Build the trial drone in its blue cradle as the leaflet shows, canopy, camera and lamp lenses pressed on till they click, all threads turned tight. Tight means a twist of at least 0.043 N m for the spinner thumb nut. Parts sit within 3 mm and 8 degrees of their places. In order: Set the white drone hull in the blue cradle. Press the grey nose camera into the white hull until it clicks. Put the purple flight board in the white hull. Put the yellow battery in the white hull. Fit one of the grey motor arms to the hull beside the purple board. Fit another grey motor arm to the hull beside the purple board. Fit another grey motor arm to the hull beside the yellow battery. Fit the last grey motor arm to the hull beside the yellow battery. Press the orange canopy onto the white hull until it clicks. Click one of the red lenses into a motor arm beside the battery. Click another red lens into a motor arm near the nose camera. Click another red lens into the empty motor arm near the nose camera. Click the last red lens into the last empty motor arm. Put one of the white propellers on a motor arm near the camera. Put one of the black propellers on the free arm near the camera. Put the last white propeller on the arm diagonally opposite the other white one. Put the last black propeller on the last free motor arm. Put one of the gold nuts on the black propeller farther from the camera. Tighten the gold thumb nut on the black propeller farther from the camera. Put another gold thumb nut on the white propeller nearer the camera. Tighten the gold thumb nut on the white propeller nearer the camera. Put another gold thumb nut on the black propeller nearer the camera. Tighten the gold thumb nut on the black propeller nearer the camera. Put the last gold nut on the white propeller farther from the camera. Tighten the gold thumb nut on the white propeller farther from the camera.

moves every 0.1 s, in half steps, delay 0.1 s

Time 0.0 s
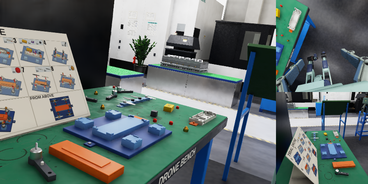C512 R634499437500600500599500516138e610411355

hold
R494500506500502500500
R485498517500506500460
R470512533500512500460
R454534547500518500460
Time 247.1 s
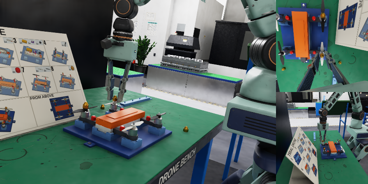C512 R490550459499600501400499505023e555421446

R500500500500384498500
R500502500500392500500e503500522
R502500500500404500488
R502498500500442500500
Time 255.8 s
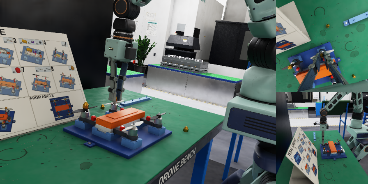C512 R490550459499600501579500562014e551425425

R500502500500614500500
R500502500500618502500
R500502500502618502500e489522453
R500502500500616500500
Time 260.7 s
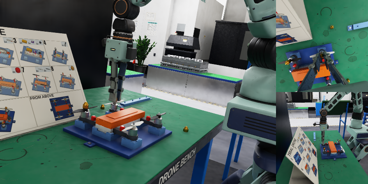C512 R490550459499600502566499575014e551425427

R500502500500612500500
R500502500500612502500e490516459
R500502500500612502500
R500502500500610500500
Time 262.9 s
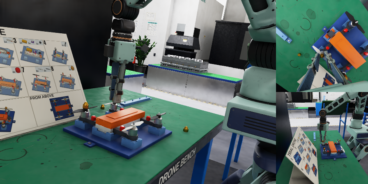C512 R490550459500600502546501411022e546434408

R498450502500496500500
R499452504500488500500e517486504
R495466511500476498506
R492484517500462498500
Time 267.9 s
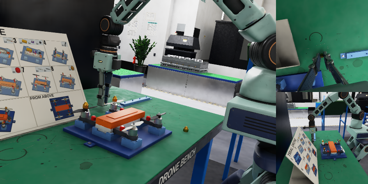C512 R477560488499600501544499590014e535438445

R500454498
R500472500
R500488500
R500496500
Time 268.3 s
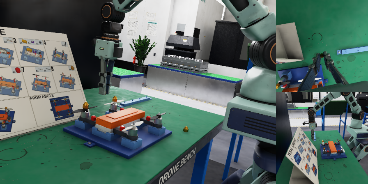C512 R477551488500600501544499590014e538435444

hold
hold
B499500500
B492498499
B478495497
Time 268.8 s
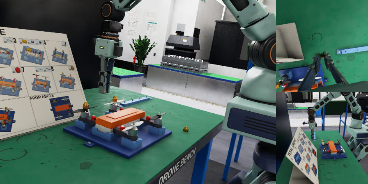C512 R478551488500600501544499590014e539435444

B463492496
B452490495
B448489494
B449489494
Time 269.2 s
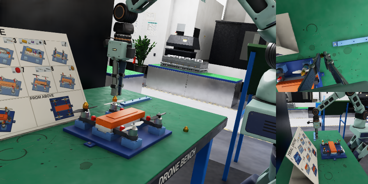C512 R495551484500600501545499589014e558435438

B455490495
B466492496
B481496498
hold
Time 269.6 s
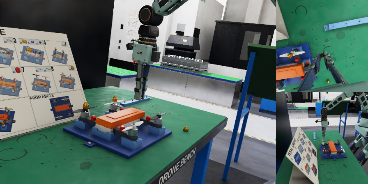C512 R514551480499600501546499589014e573435434

hold
hold
hold
hold
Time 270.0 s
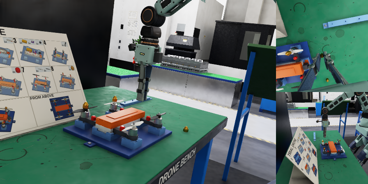C512 R513551480500600501546499589014e572435434

hold
R501488496500494500500
R504476489500484500500
R506476477500470500500
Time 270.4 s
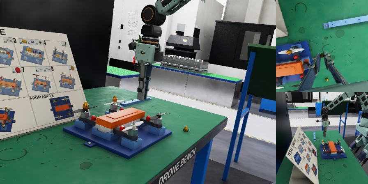C512 R514549479500600501541499591014e574433434

R508484466500456500500
R513490457500444498500
R514490451500438498500
R514492449500434498500
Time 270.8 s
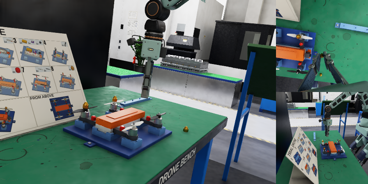C512 R516546470500600501502499600014e580428432

R516492449500432498500
R516492449498432500500
R516492449498432500500
R514492451500432500500
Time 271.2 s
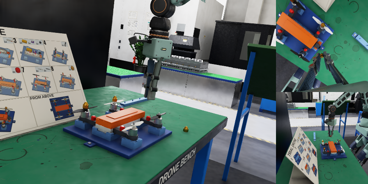C512 R520544459499600501451499587014e586423432

R514492449500434498500e520486488
R515492447498432498500
R516492449498432500500
R514492453500436500500
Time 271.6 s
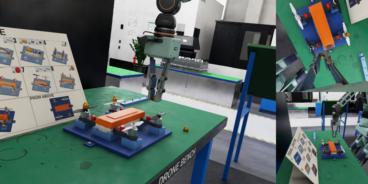C512 R523542447500600500414499551014e591420430

R512492453500440500500
R511496460500448500500
R509502468498458500500
R506512477498470498500
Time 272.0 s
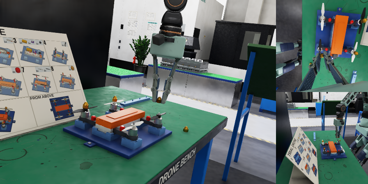C512 R525542438499600500401499513014e594418430

R504518485500482498500
R503522493500490500500
R502520498
R500512500
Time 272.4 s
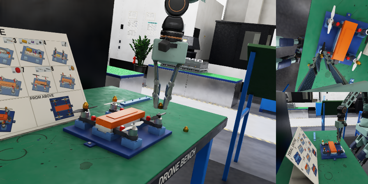C512 R526546436500600500400500504014e592419430

hold
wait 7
R500502500
R500506502500500502500
R500510502
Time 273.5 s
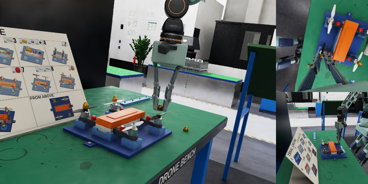C512 R526547436499600500400499504014e592420430

R500512502
R500512500
R500510500
R500508500
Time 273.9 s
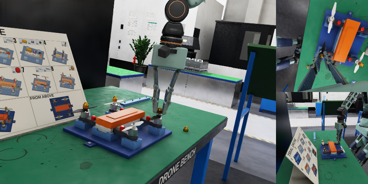C512 R526549436499600500400499504014e591420430

R500500500
hold
hold
hold
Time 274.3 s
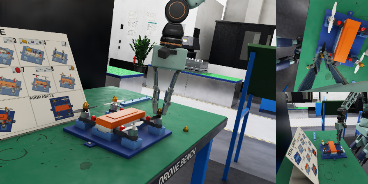C512 R526549436499600500400499504014e591420430

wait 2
R498500500500540500500
R498500500500582500500
R498500500500600500500
R498502500500608500500
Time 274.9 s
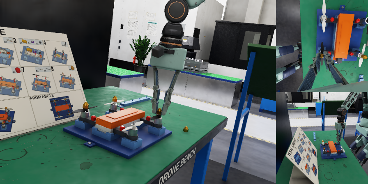C512 R526549436499600500410499543014e590420427

R500502500500610500500
R500502500500610500500
R500502500498612500500e494506466
R500502500498610500500
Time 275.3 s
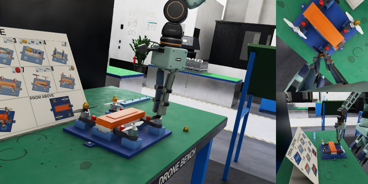C512 R526549437499600500472499596014e590421420

R498502500500610500500
R500502500500610498500
R500502500498610500500
R500502500500610500500
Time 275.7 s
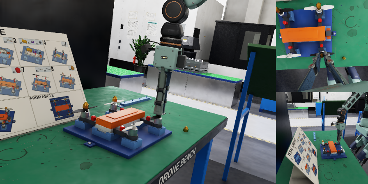C512 R526549437499600500554500584014e589422414

R498502500500610500500e496512462
R498502500500612500500
R500502500500612500500
R500502500500610500500
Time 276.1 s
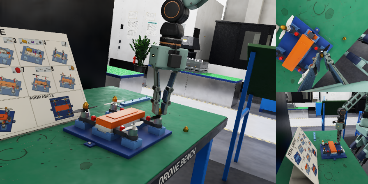C512 R526549436499600500599501515014e588425406

R500502500500612502500e495516458
R500502502500608502500
R498502502500604500500
R498502502500590500510
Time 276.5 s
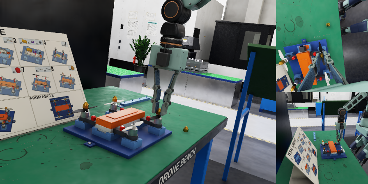C512 R526549436499600500577501436014e587429398

R498502500500554500508
R498500500500518500500
R500500500
hold
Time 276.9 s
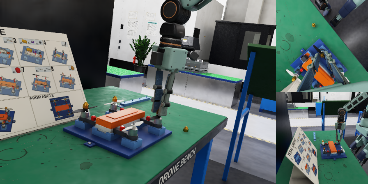C512 R525549437499600500551501414023e586430396

hold
hold
R500500500500458500500e504494510
R500500500502414500500
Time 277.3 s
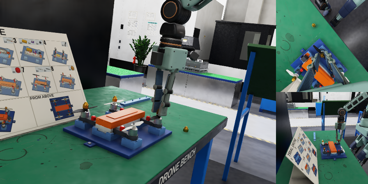C512 R526550436499600500562501422023e587430396

R500500500502394500500
R500500500500388500500
R500498500500384500500
R500498500500384500500
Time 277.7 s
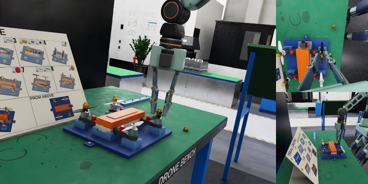C512 R526550437499600500600501495023e588425406

R500500500500384500500e504488534
R500500500500384500500
R500500500502384500500
R500500500502384500500
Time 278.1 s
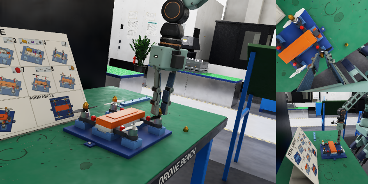C512 R526550437499600500566500575023e589423413

R500500500500384500500
R500498500500382500500
R500500502500384500500e502496526
R500500500500384500500
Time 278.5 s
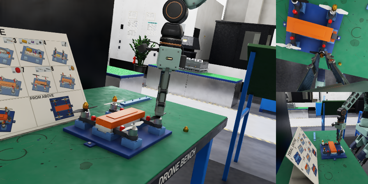C512 R526550437499600500483500599023e590421420

R500500500502384500500
R500500500502384500500
R500500500500384500500
R500500500500386500500
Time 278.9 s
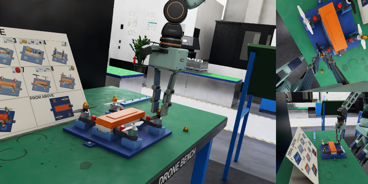C512 R526550437499600501412499548023e590421427

R502500500500384500500
R500500500500384500500e502498522
R500500500502384502500
R500500498502386502500
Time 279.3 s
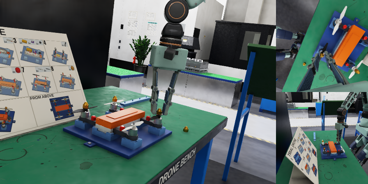C512 R526550437499600501407499463023e591420433

R500500500500390500500
R500500502500404500488
R500500500500442500500
R500500500500482500500
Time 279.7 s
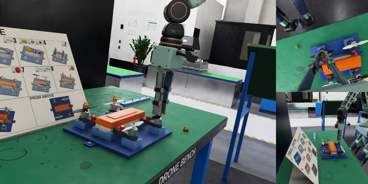C512 R526550437498600500451500413015e591420438

hold
R500500500
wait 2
R500500500500542500500
R500500500500586500500
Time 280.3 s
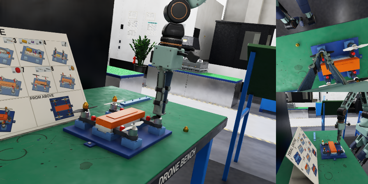C512 R526550437498600500448500414014e591420437

R500500500500606500500
R500502500498612500500e497500468
R500502500498614500500
R500502500500618498500
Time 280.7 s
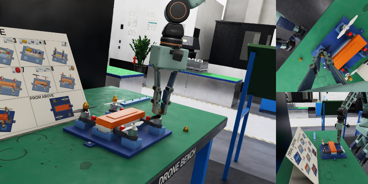C512 R526550437498600500402498480015e591420431

R500502500500618498500
R500502500500616500500
R498502500500616500500
R498502500498614500500e497504468
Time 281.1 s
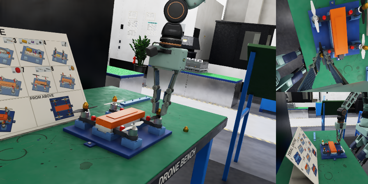C512 R526550436499600501423499564014e590421425

R498502500500618502500
R498502500500616502500
R498502502500616500500
R498502502500618500500
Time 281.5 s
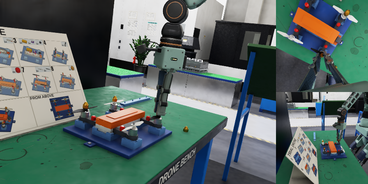C512 R526550436499600500501500600014e589422418

R498502502500618500500
R498502502500614500500e494510463
R498502502500616500500
R496502501500616502500
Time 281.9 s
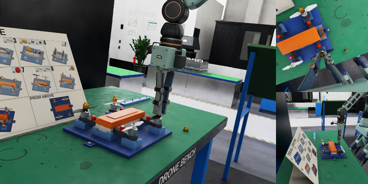C512 R526550436500600500579501561014e588424411

R498502500500616502500
R498502500500618500500
R498502502500614500500e493518457
R498502502500614502500
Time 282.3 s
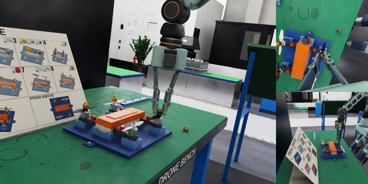C512 R526550436499600500597501477014e587427402

R498502500500610502500
R498502500500594500510
R498502500500556500508
hold
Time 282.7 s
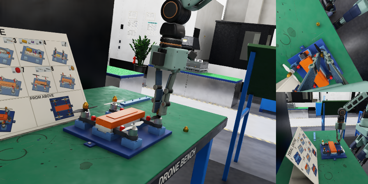C512 R526550436499600500555501416023e586430396

hold
R502500500500500500500
hold
hold
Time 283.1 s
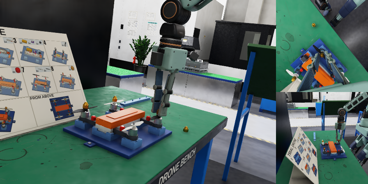C512 R526550436499600500551501414023e586430395

hold
R500500500500458500500e502494510
R500500500502414500500
R500500500502394500500
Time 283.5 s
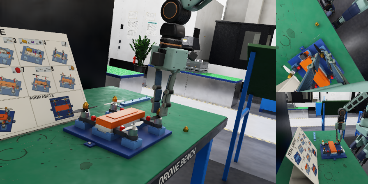C512 R526550436499600500576501435023e587429398

R500500500500386500500
R500498500500382500500
R498498500500384500500
R500500500500382500500e504488534
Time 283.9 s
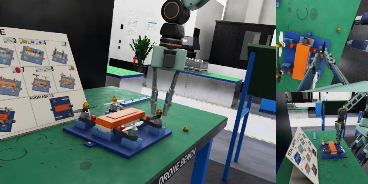C512 R526550436499600500599501517023e588424408

R500500500500384500500
R502500500502384500500
R500498500500382500500
R500500500500382500500
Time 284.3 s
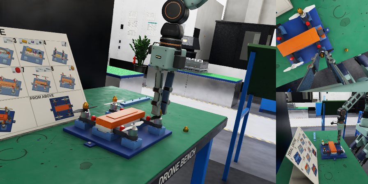C512 R526550436499600500547500588023e589422415

R498500500500386500500
R500500500502384500500
R500500500502384500500e504496524
R500500500500384500500
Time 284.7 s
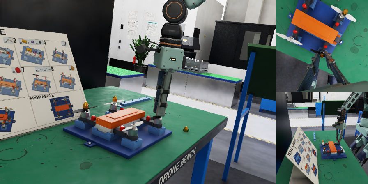C512 R526550436499600501462499592023e590421422

R500500500500384500500
R500500502500382500500
R502500500500384500500
R500500500500386500500e504498522
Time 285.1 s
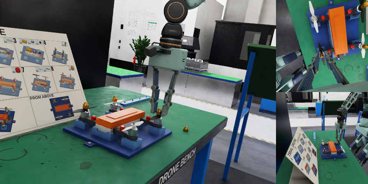C512 R526550437499600500404499528023e590420429

R500500500502384500500
R500500500502382500500
R500500500500384500500
R500500500500390500500
